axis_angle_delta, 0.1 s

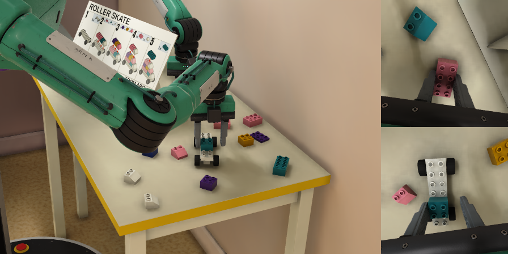R 527 55 50, 1 1 -100, 97 23 1, 54. L 425 396 19, -1 0 -100, -99 -12 1, 30. Base. Camera 585 -1294 799, -7 88 -47, 100 10 3

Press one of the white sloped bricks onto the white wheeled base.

right position: -0.5 -0.3 2.3; rotation: -0.02 0.02 1.00 4.0
left position: 0.3 -0.4 2.4; rotation: -0.08 0.04 1.00 0.5; gripper: 2.0
base: 0.0 0.0 0.0
